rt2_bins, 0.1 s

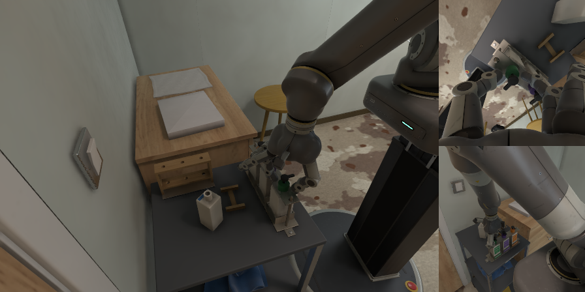R 441 86 999, 5 -5 -100, 70 -71 7, 38, tips 0 -31 176, 30 116 164, 0 30 178, -30 112 167. Base. Camera 636 487 1461, -6 -78 -62, -99 13 -7

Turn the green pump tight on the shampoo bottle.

0 128 127 138 128 128 128 181 128 123 128 128 128 127 128 132 128 128 131 126 128 128 128
